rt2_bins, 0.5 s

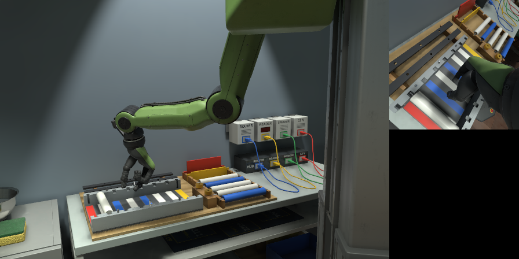R 470 -298 86, 39 25 -89, -58 -68 -45, 15, tips 15 25 125, 15 68 126, 7 42 72, -10 40 66. Base. Camera 66 615 437, 21 -96 -18, -98 -20 -3

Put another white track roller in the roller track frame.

0 77 69 125 90 119 190 214 128 128 128 128 128 128 127 129 129 128 128 128 128 128 128
